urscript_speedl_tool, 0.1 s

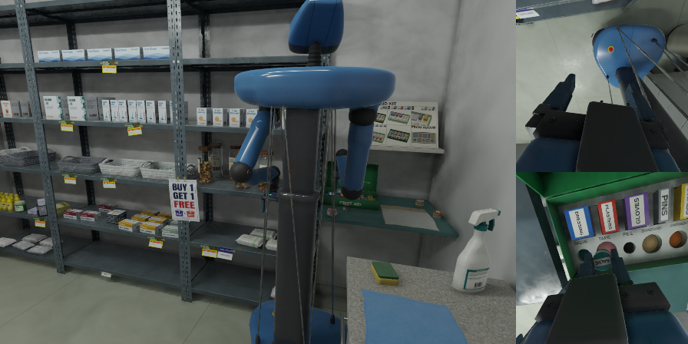R 511 490 1700, 9 95 29, 96 0 -28, 33. L 86 577 1497, 0 100 0, 84 0 -55, 94. Base. Camera 594, 0 23 97, 100 -2 0

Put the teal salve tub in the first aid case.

speedl(in_tool([-0.023, -0.128, 0.032, 0.00, 0.00, 0.00]), a=5) # right
rq_move(172) # right
speedl(in_tool([0.000, 0.000, 0.000, 0.00, 0.00, 0.00]), a=5) # left
rq_move(0) # left
set_base([0.000, 0.000, 0.00])
